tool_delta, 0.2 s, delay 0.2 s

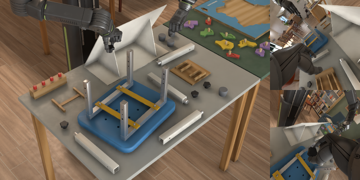R -91 892 1279, 0 100 0, 38 0 92, 19, tips 12 16 105, 13 58 105, 5 38 53, -9 35 47, -18 35 43. L 195 991 1544, 0 100 -1, 62 0 79, 23, tips 13 -15 105, 12 -64 105, 5 -36 62, -8 -34 55, -18 -33 50. Base. Camera 1203, 1 66 75, 100 -1 0

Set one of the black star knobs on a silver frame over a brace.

R500500550500500500485t501516497i502485496m500500500r500500500l500500500 L501500550500500500501t500500500i500500500m500500500r500500500l500500499 B500500500
